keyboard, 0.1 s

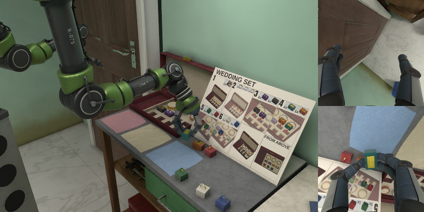R 85 623 944, -1 100 1, -89 -1 46, 23, tips 0 -21 145, 12 20 146, -12 19 146. L -363 559 1396, 24 88 41, -44 48 -76, 126, tips 0 75 145, 12 -74 147, -12 -74 147. Camera 1514, -2 47 88, 100 4 0

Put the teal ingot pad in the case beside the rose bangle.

R> a5 w8 q4 x15
